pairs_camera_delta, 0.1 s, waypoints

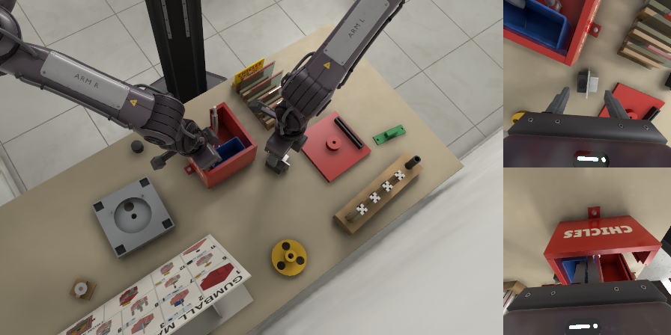R -99 -37 972, 23 14 96, -58 -78 25, 2. L 75 -42 980, -7 36 93, 58 -75 33, 66. Base. Camera 1783, 7 -35 -93

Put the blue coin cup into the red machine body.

R: position x=+0 y=+3 z=+7 rotation rx=-0.5 ry=-0.4 rz=+0.3 grip=+1 | L: position x=+0 y=+0 z=+0 rotation rx=+0.3 ry=-0.3 rz=-0.5 | base forward=+0 left=+0 turn_left=+0.0
